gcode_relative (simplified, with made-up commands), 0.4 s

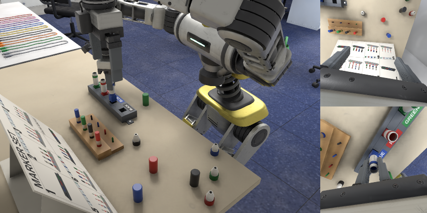R 342 -200 104, 0 0 -100, -59 -81 0, 20. L 450 120 351, 0 0 -100, 0 100 0, 110. Base. Camera 609 628 601, -41 -71 -57, -87 50 1

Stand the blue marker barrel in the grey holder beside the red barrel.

T1 G91 G1 X0.1 Y-0.6 Z-17.1 A0.0 B0.0 C0.0 S10.2
